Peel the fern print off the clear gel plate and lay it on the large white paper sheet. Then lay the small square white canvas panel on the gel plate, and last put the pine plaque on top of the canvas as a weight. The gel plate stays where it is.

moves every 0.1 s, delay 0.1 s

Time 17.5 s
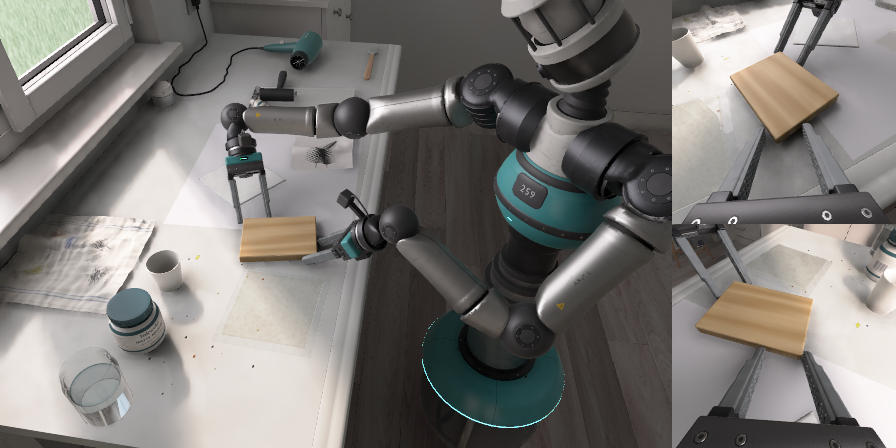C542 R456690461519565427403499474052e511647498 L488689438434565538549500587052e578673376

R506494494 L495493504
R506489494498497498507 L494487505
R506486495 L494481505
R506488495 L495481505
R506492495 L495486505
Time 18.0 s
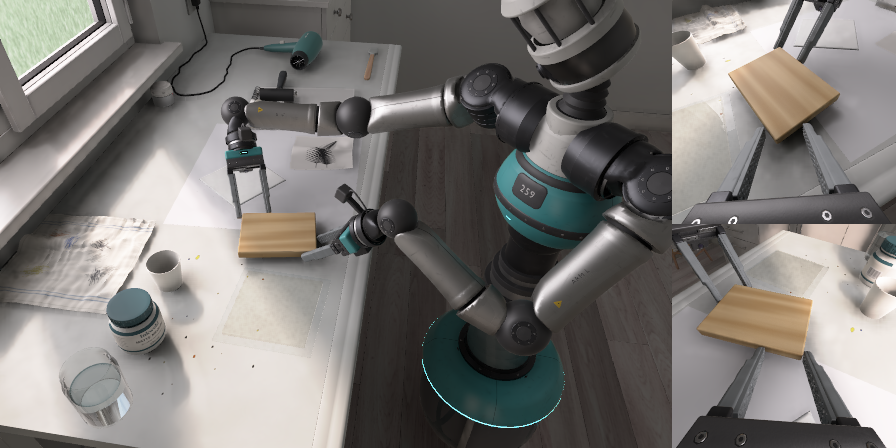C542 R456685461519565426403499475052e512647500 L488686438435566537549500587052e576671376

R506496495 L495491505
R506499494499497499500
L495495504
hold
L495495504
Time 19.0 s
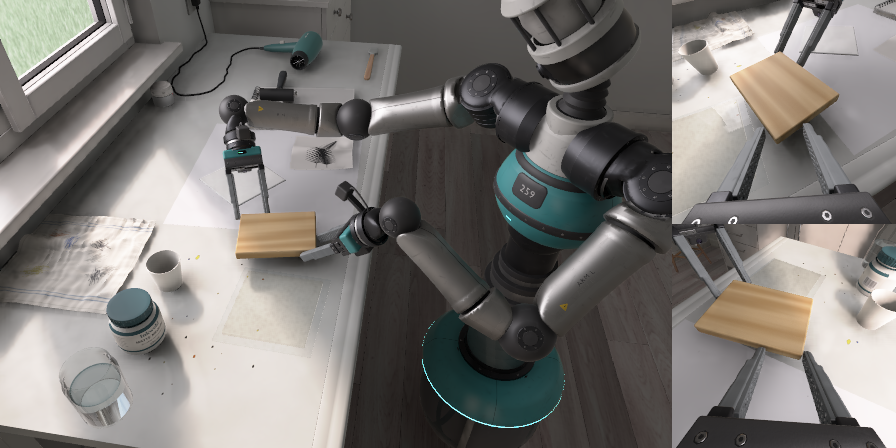C542 R456682454518565426403499476052e512648500 L488680431435566538551500586052e576669372

R507492454499500499500 L498489458501503502500
R507494452499501499500 L498492456501503502500
R507497451499501499500 L498495456501503501500
R506499450499501499500 L498497455501503501500
R506498450499501500500e499509475 L498497455501503502500
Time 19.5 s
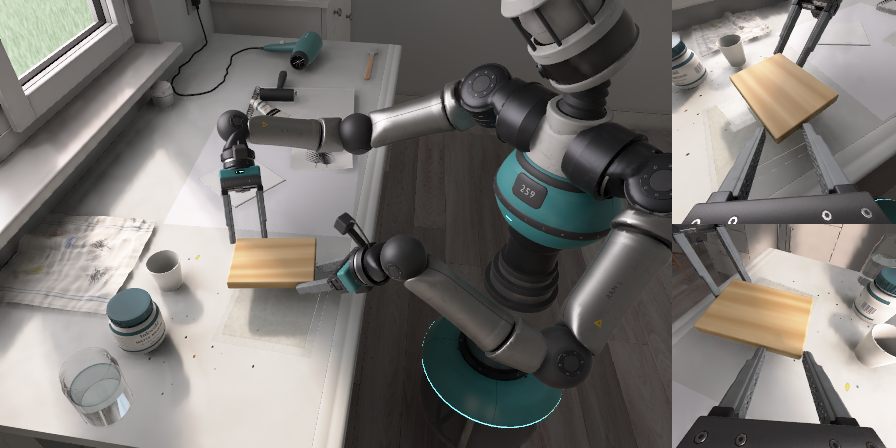C542 R457679431515565425402500480051e513654493 L488677407438566543556499583052e583664357

R507499451499502500500e500509474 L498497455501503502500
R506499451499502500500 L498498456500503501500
R506499451499502499500 L499498456500502501500
R506499450499502499500 L499498455501502501500
R506498451499502500500 L499498455501503501500
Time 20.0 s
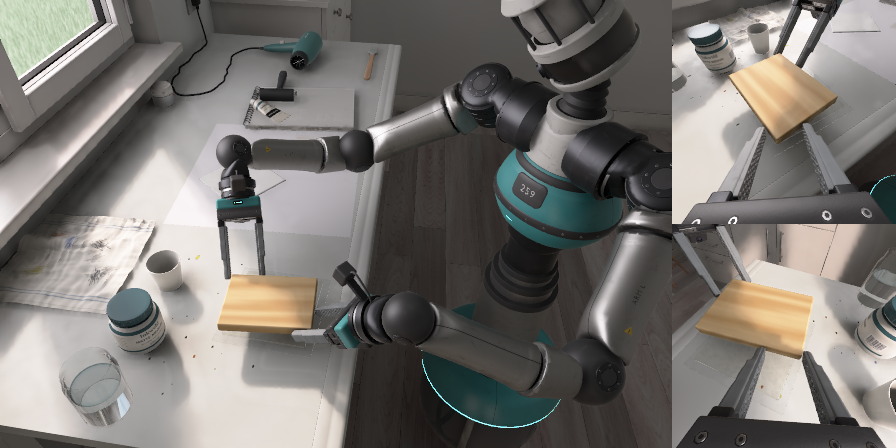C542 R459679407511565424401500486051e512657481 L488677381440565546560499580051e589659348

R505499451499502500500 L499499456500503501500
R505499451499502500500 L499498456500503502500
R505499451499503500500 L499499456500503501500
R505500454500503500500 L499501459500503501500
R504503459500502500500 L499503464500503501500
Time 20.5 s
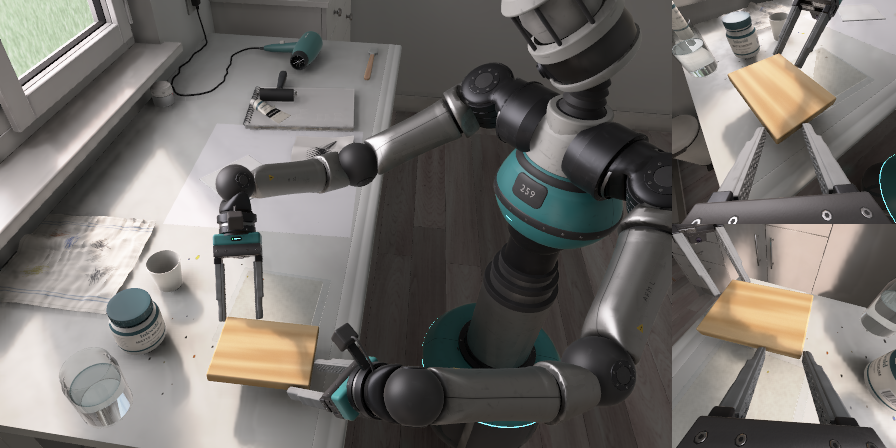C542 R460679383506564424400500491051e512655466 L488677355442565549564500576051e588652344

R504509467499501500500 L499509473501503501500
R503515476499501500500 L499515483
R502517485 L499517492
R501517492 L500517494499501500500
R500514497 L500513497
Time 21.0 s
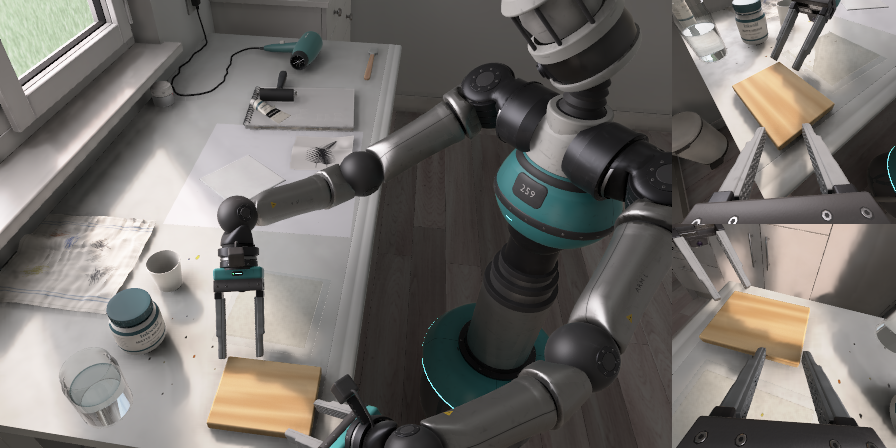C542 R462686370505564423400500493050e513653455 L488684344443564551567499574050e581647346

R500512500 L500509499
R500512500 L500507500
R500513500 L500507501
hold
hold
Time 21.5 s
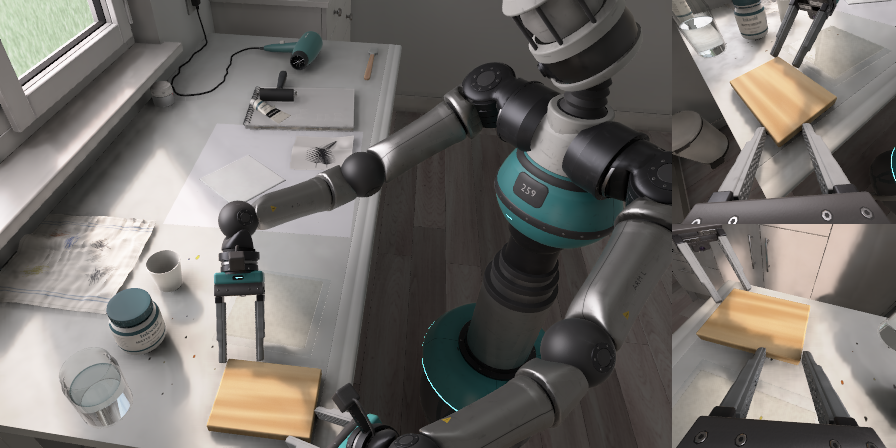C542 R462687370505563422400500493050e513653454 L488687343443564551567500574051e580647347

hold
R499510500 L499505501
R499508500 L500503501
R497503501 L501501500
R496498502 L503498498
R493490505 L505492495500500500500
R492482508e496494501 L508485493
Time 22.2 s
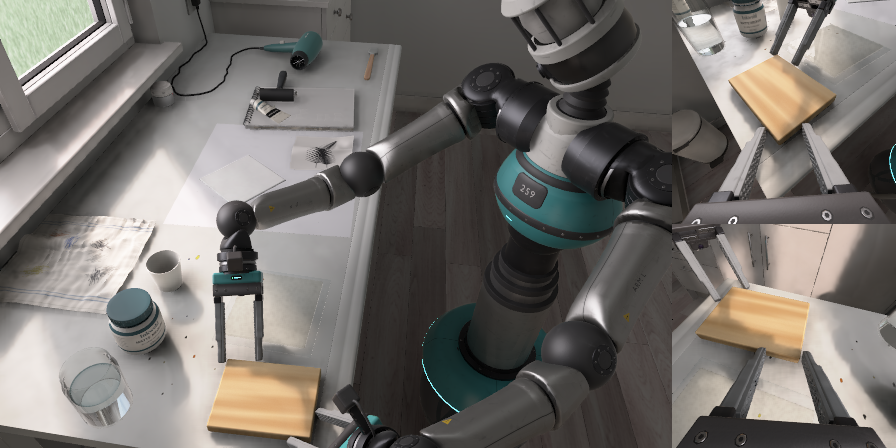C542 R461687370506564423400501493050e513653454 L488687342443564551567500574050e581647346

R491476513501500501500 L509478495500500499500
R492473518502500501500 L509474500498500498500
R492473529505499501500 L509472511496500496500e513500492
R494479538508498501500 L511475522494501494500
R494485546509498502500 L512483532493501492500
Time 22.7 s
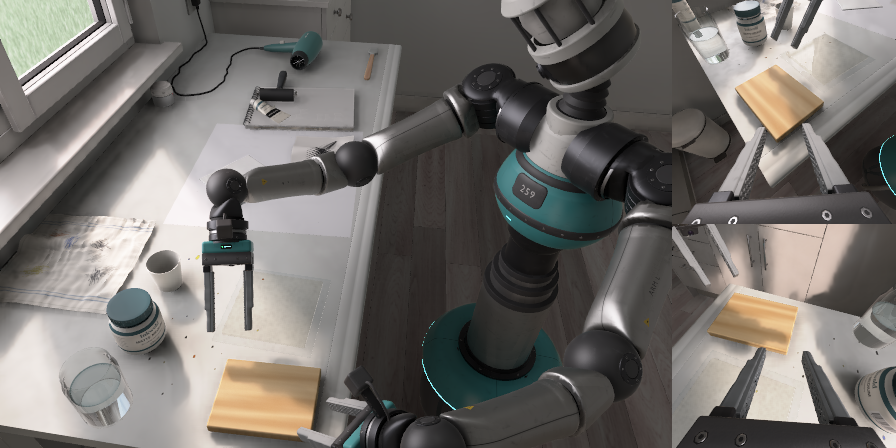C542 R457675379505567426400499493050e510648459 L493675342445568549567500574050e587646342

R494491551510498502504 L513491539491500490497
R494497554511497502500 L513496542491500489500
R494499554511497502503 L513498541491501489496
R494500555511497502500 L514500541491501489500
R494502556511497502503e498495523 L514499542491501489500
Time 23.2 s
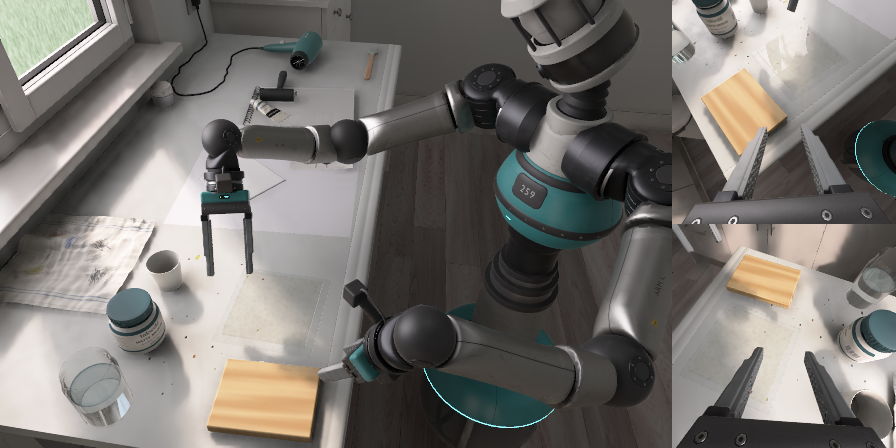C542 R454671406505580440401497488056e506645474 L501671362459584537568501574046e588645340

R494502555511497502500 L514499542491501489500
R494502555512497502500 L514499541491501489497
R494501555512497502500 L514499541491501489500
R494501555511497502505 L514498541491501489500e476482514
R494502555511498502500e502488526 L513498541491500489500e475471514
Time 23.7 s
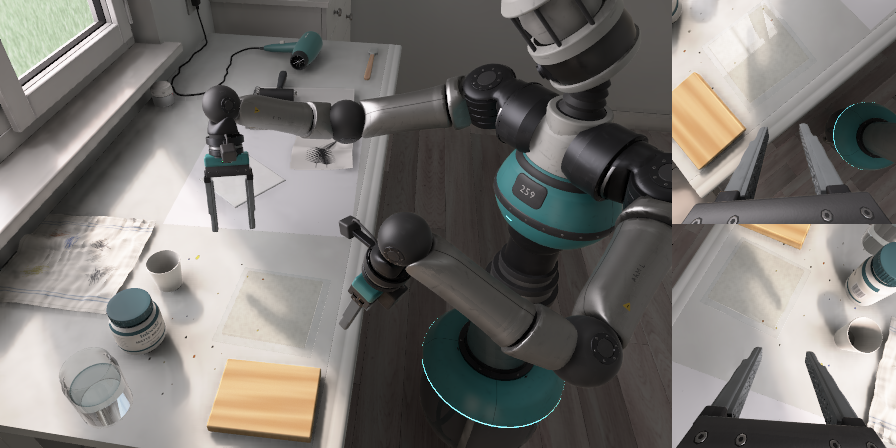C542 R451672437504591459402496482059e506641487 L509670385478595521569500573043e578641346

R494501555511498502503 L514498540491500490500e475466516
R494501556511497502500e504486524 L513498538491501490500e476466520
R494501556512497503503e504487522 L512498534492501491497e477469523
R494501556512498503500 L509499525495500493497
R494500555511497502500 L505499515497500496500e490486512
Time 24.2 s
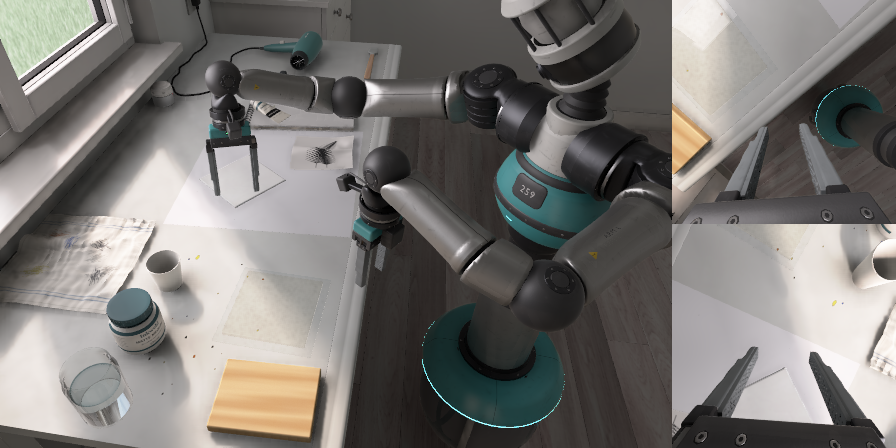C542 R448672467501598479403496476070e508634500 L517670405496600503569501572040e565625356

R494500555511497502500 L502500507
R494501555511497502504
R494503553511498503500
R494506551511498503500
R495511549511498502500
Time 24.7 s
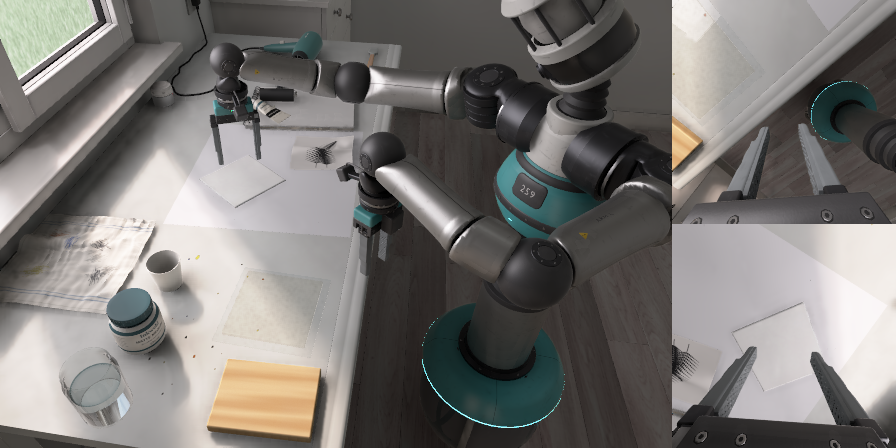C542 R444673497497600499405497470074e511630508 L518670409500600500569500572040e562621359

R495515546510498502500
R495517542509498502500
R495516537508498502500
R496511527506498501500
R498507517
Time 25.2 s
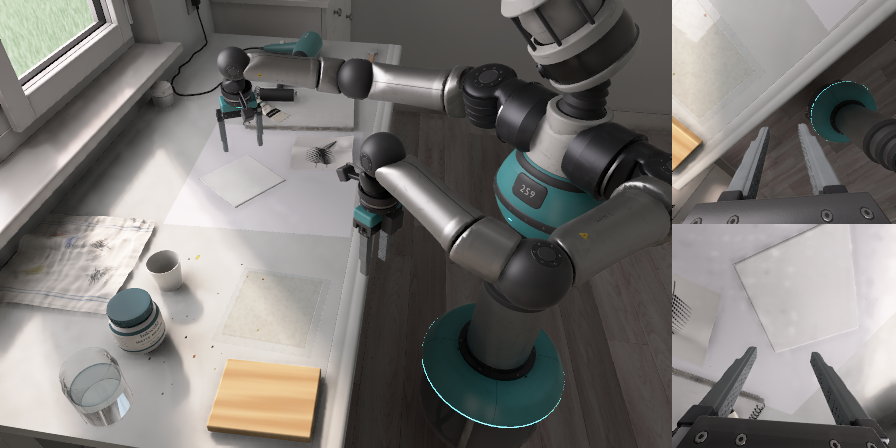C542 R442681520494598516406499466074e513630511 L518670409500600500569500572040e563621359

R499503507501500501500
R500501502501500501500
hold
hold
R497505497
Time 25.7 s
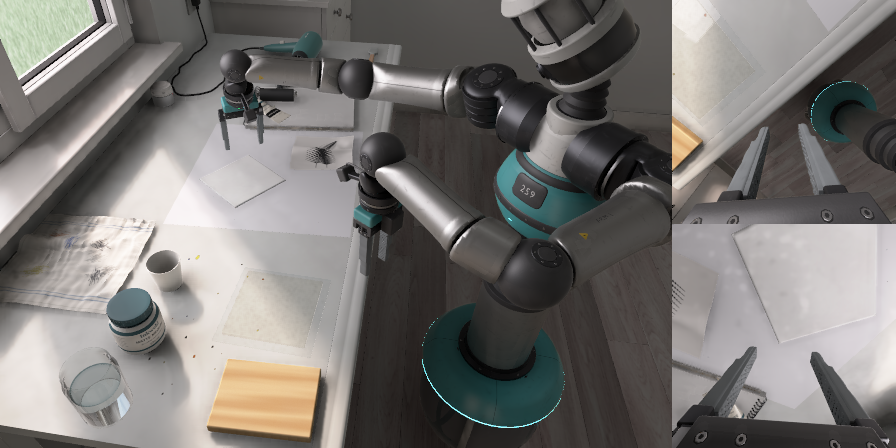C542 R441683525493598519406500465074e513630512 L518670409500600500569500572040e563621359

R495511494500499500500
R494515493500498499500 L500500500
R495516494500498499500
R496513496
R499511499
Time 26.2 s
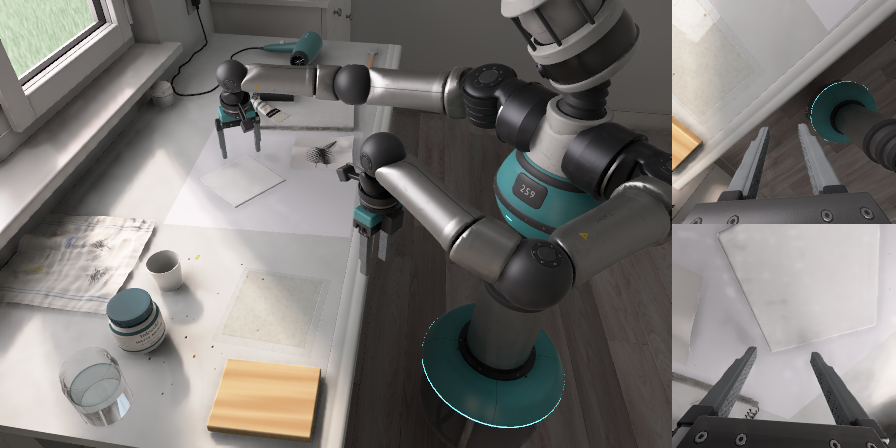C542 R439688522493598519407500464074e511632507 L518670409500600500569500572040e563621359

R500508500
R500505500
R500503500
hold
hold
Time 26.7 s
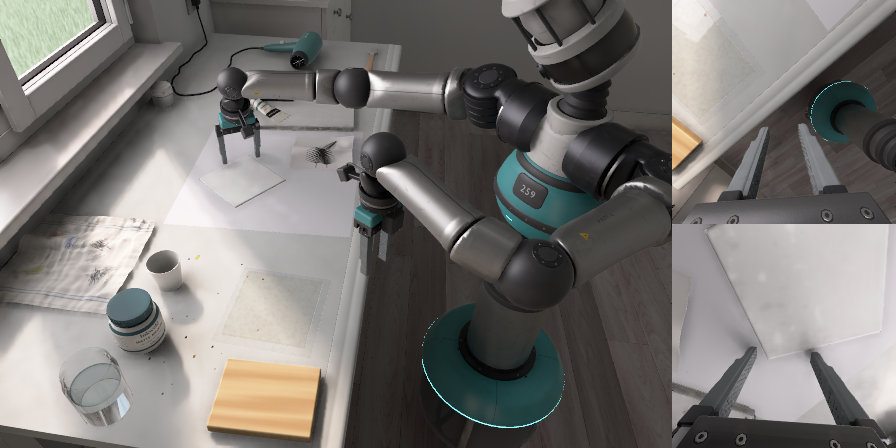C542 R439692522492598519407500463074e511633506 L518669409500600500569500572040e563621359

R500502500
R500500499
R500500494
R500500488500499500500
R503500481499497500500
R506500476498494499500
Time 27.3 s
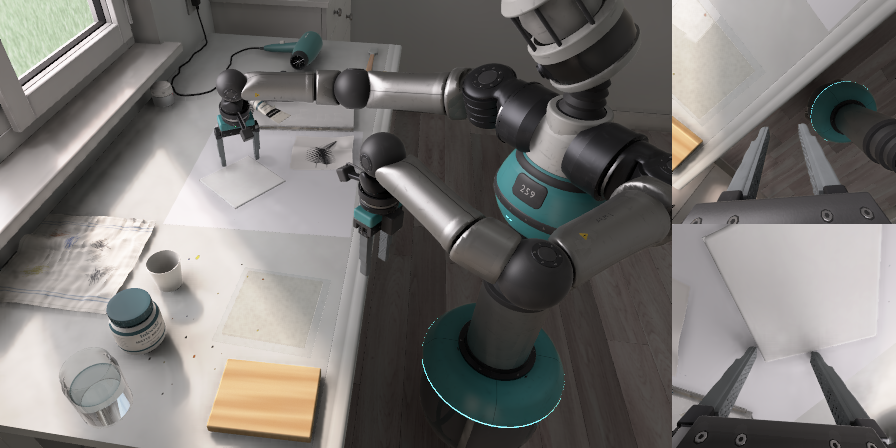C542 R439691519492598519407500462075e511633507 L518670409500600500569500572040e563621359

R509500472498492498500
R510500470498492498500
R511500470497492499500
R512500471497492499500
R513500471497492498500
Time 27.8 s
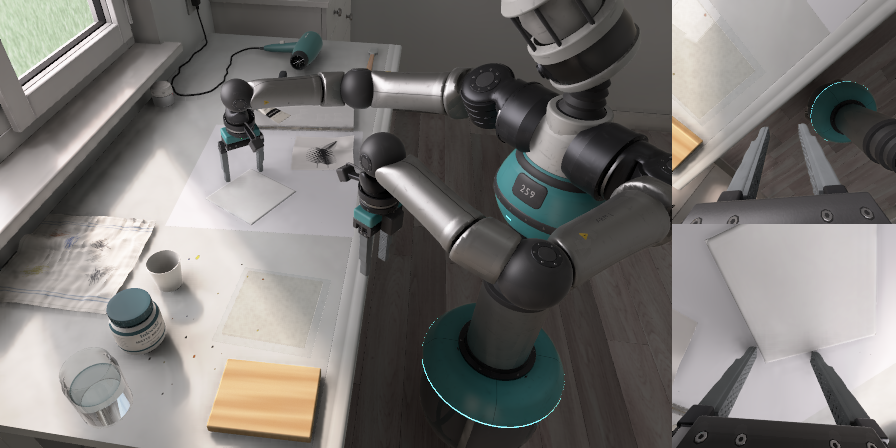C542 R444691503492599513414500449075e514636512 L518670409500600500569500572040e563621359

R513500472497492498500
R513500474497492498500
R512500478498493498500
R506500489499496499500
R501501499
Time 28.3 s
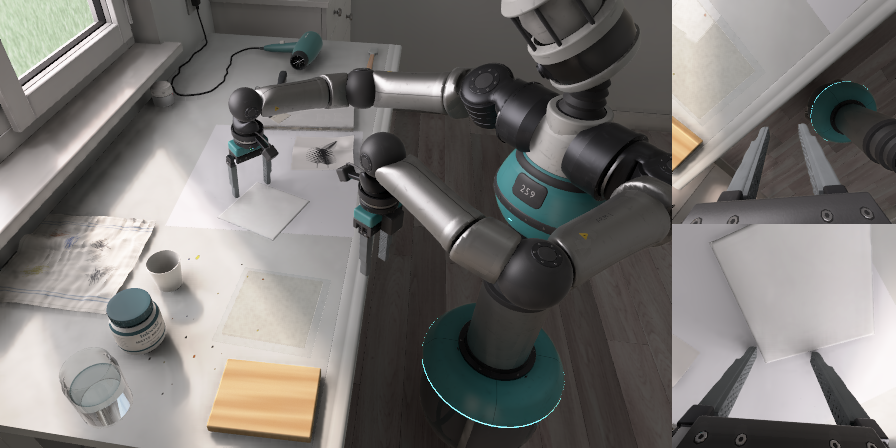C542 R451691490493599509422500438074e516637514 L518670409500600500569500572040e563621359

R499501504
R499501504
R499501503
R500502502
R500502501
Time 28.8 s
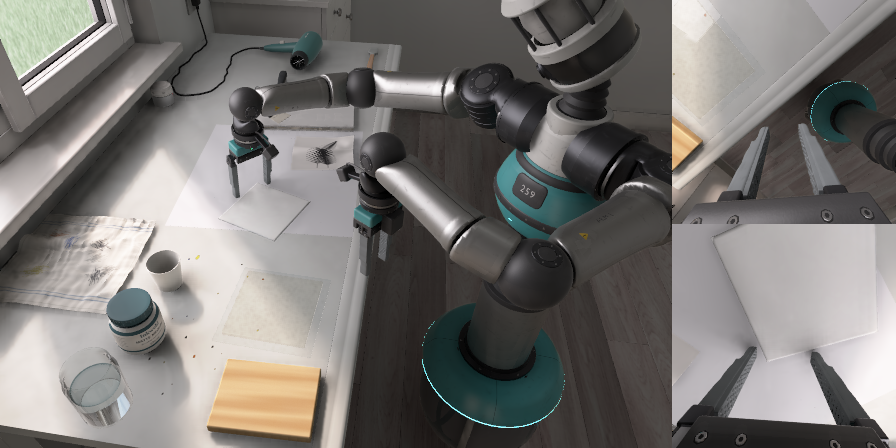C542 R450692491493599508422500437075e516637514 L518670409500600500569500572040e563621359

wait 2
R500501501 L499500501
R500500500 L499501502
R501500497 L498502503
R504499492500499499500 L497503504
R508499485499496499500 L495503506
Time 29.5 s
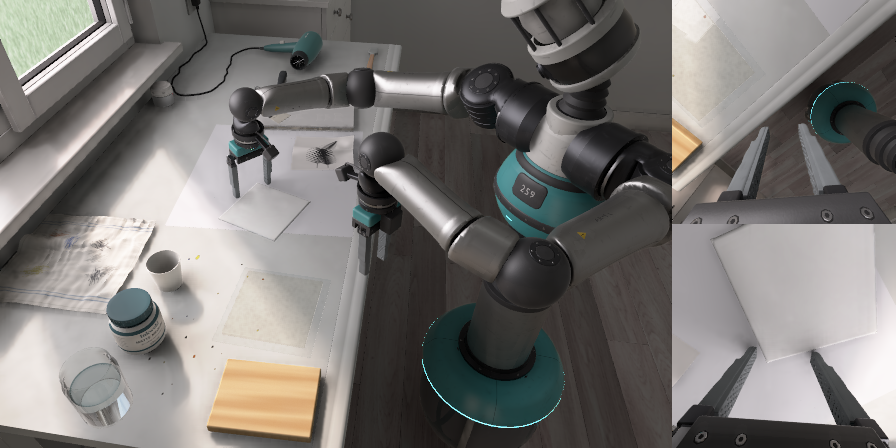C542 R451692490494599508422500437074e516637514 L518670410500600500569500572040e562621360

R512500480498494499500 L494504507
R515501477498493498500e502506500 L493505508
R517500476498493498500 L493506510
R517500476498493498500 L491507512
R518500477498492498500 L490508513
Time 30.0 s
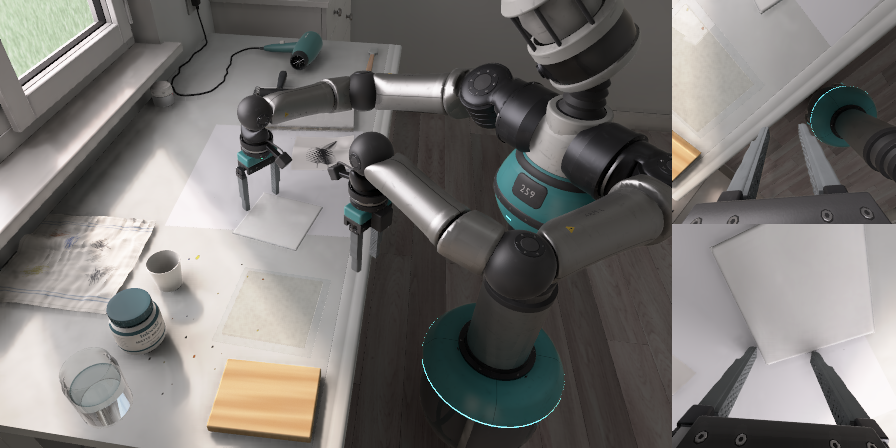C542 R458691479495600504430500429075e516638514 L514673415500600500569500572040e560622364

R519501477498492497500 L490508513
R520500478498492497500 L490508513500500500500
R520500479498493498500 L490508513
R519500481498493498500 L490508512
R513500488499495498500 L491507511
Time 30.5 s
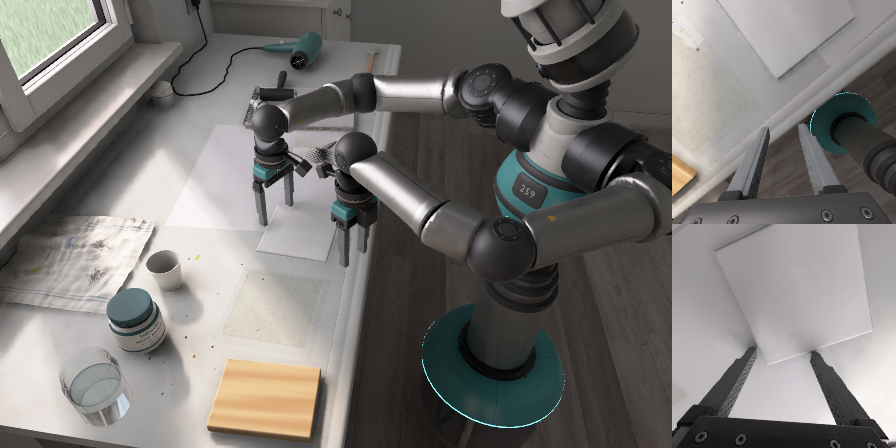C542 R469691467499600501441500419075e517640514 L509677422500600500569500572040e556624373

R506500494499497499497 L491506510
R500500502 L493505509
R497499508500500500482 L494504508
R496498511 L495504506
R497497511500500500477 L496503505
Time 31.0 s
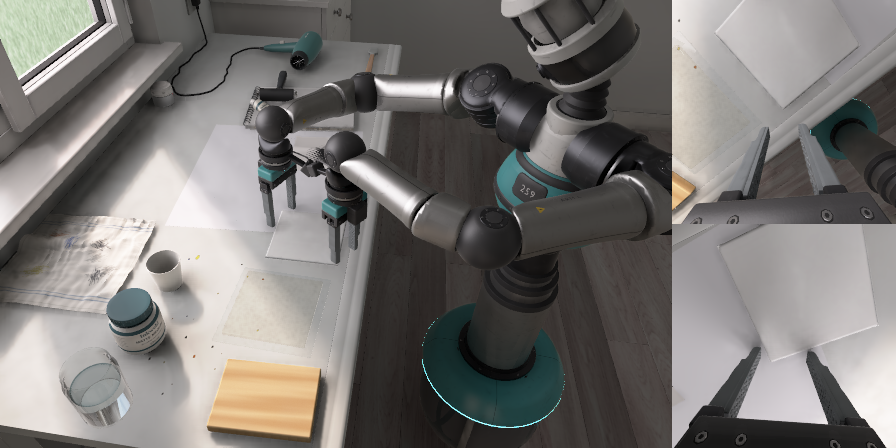C542 R470691467500600500444500417058e517640515 L505680427500600500569500572040e553625380

R498498508 L497502503
R499499504 L498501502
hold
hold
R499500500500499500500 L499505503500499500500
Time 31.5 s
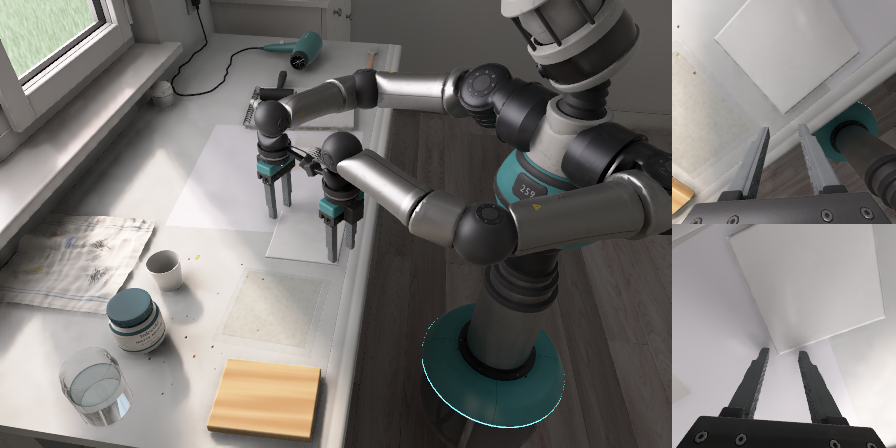C542 R470690469500600500444500417040e518638516 L503681428500600500569500572040e553625382

R498500500500498500500 L498511506500498500500
R498502499500497500500 L497517508499497500500
R499503499500496500500 L497519509499497500500
R499504500 L498517506500498500500
R499504500 L499512502
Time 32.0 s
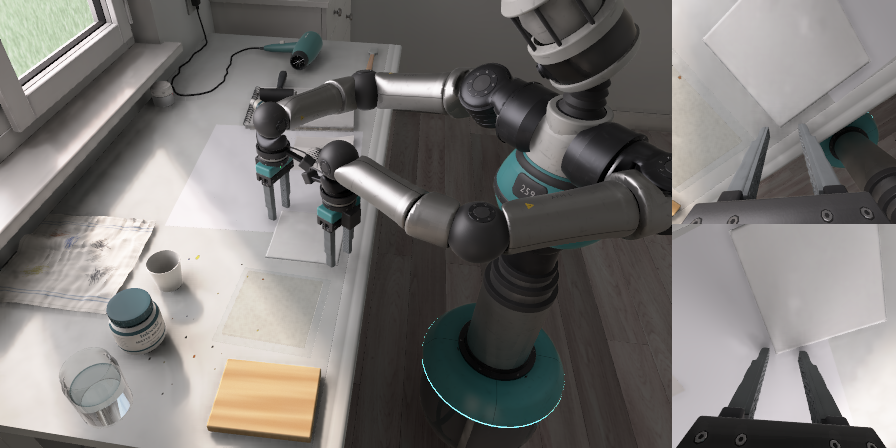C542 R469691469500600500448500415040e518639516 L502688432500600499566500575040e552628386

R500504500 L500509500
R500504500 L500506500
hold
hold
R500502500 L499501500
R500501499 L498501501
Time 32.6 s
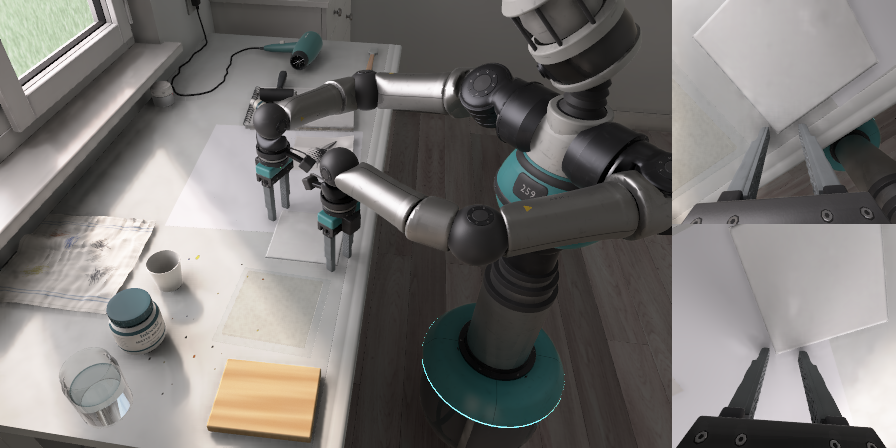C542 R469692469500600500448499414040e518639516 L502691432500600500566500575040e552630387

R502501497 L497501503
R504500496 L495501505
R504500495 L494501506
R503500496 L495500506
R503498496500499499500 L494498507
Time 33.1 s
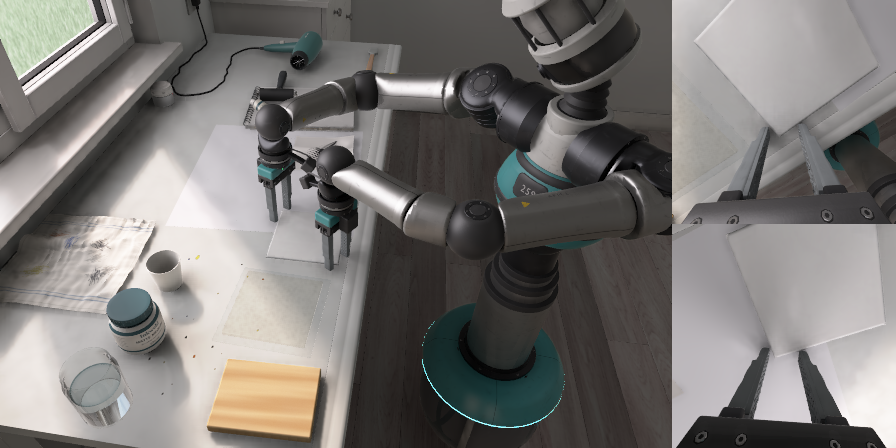C542 R470692468499600500448500415040e518639516 L501691433501600499566500575040e552630389

R504494496 L495494506
R505489495 L496487505
R505485495 L496483504
R505487495 L496485505
R505492495 L496489504
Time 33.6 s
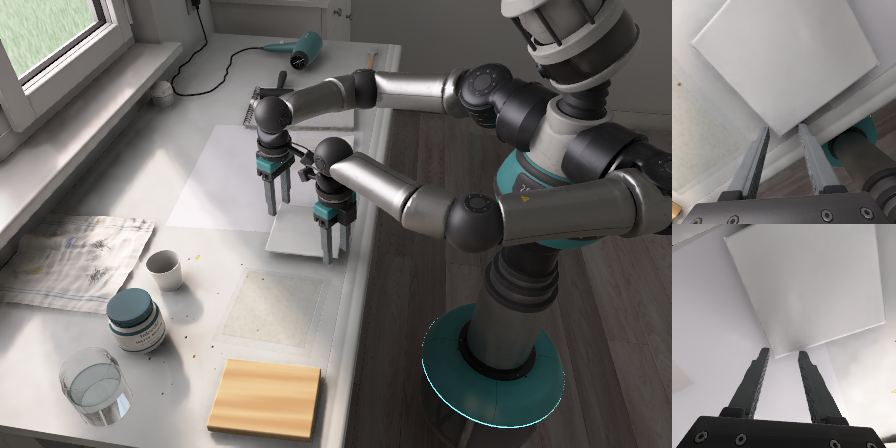C542 R469686468498600501447500415040e517638515 L501687433502600498566500575040e551628391

R505496495 L496493504
hold
hold
hold
R504500489 L493496500
R504498481 L491493494503499503500
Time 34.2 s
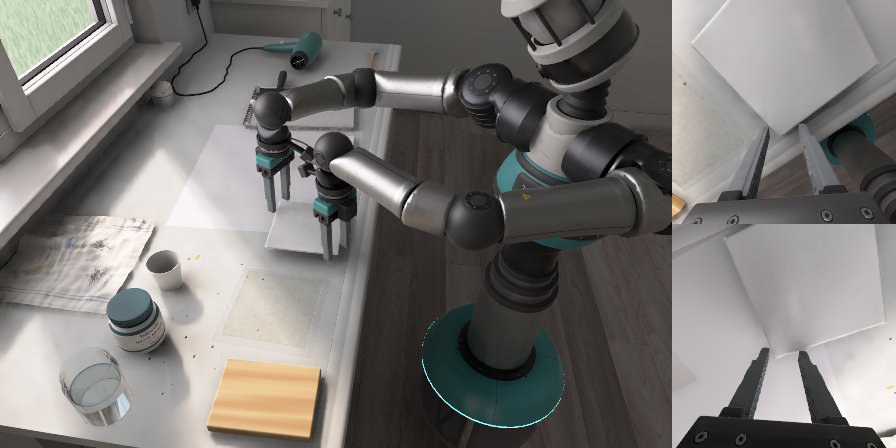C542 R469685468498600502447500415040e517637515 L501685433502600498567500575040e551626390

R502496471498499498500 L488491483504500505500
R500495462498499497500e485501472 L485490473505500506500
R498495454498499497500e483497466 L483492466506500507500
R497496450498499497500e483496461 L482494461506501507500
R497498448498499498500e485498458 L483496460507501507500
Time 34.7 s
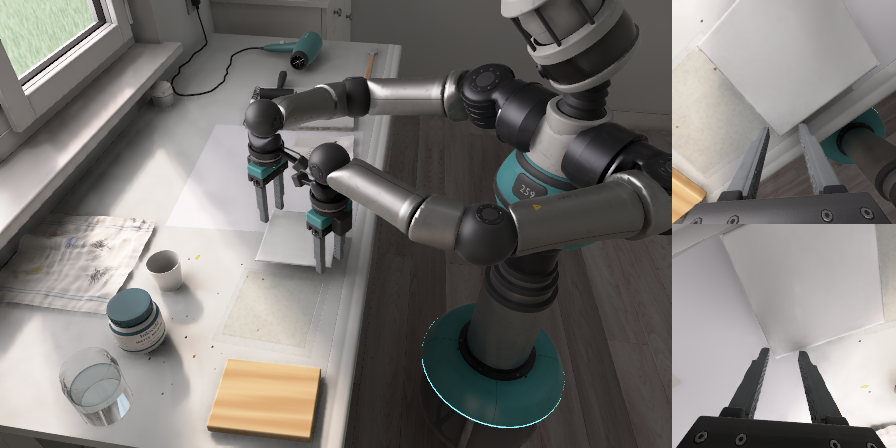C542 R466682455498600502445501417040e511638504 L497682420498600502568500574040e553625380

R496500448498499498500 L482498459507500507500
R496501448498499498500 L483499460506500507500
R496501450498499498500 L483500461506501507500
R497504455 L485502466506501507500
R498507460497499498500 L486505472505500506500
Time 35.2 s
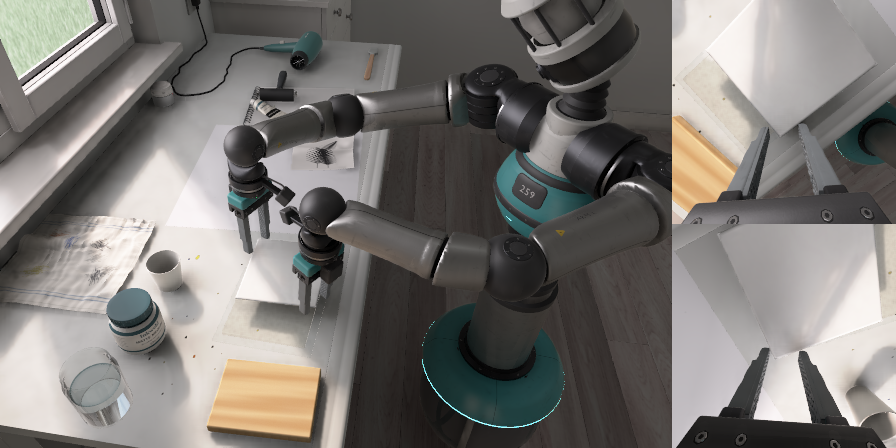C542 R461682432499600502442501418040e504636481 L490682396491599510570499571040e559627366

R500509468 L488508480503500504500
R501510475 L490509487
R503510483498498499500 L493508495502500503500
R504508488 L494506501
R505506492 L495503504
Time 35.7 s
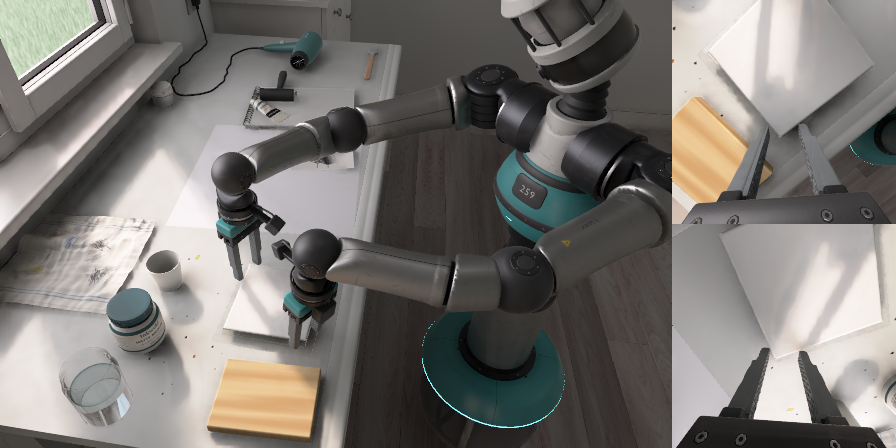C542 R458687420499600502441501419040e504636468 L487687383488598513571500570040e561629363

R505504493 L495501505
hold
hold
hold
R504500495 L496498506
R503500496 L497498504
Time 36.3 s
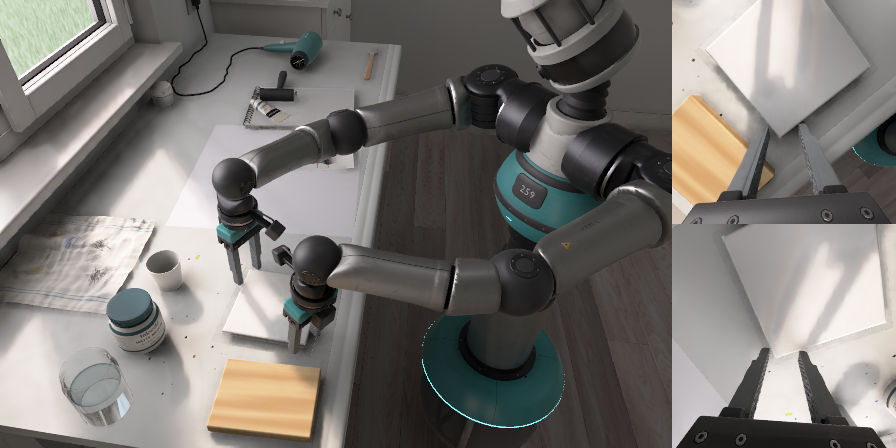C542 R458689419499600501441500419040e505637467 L486688382487598513571500570040e561630363

R502499498 L498498502
R500498501 L500498500
R497496504 L502496496
R494491508 L505492492
R493483508499501499500 L506483490
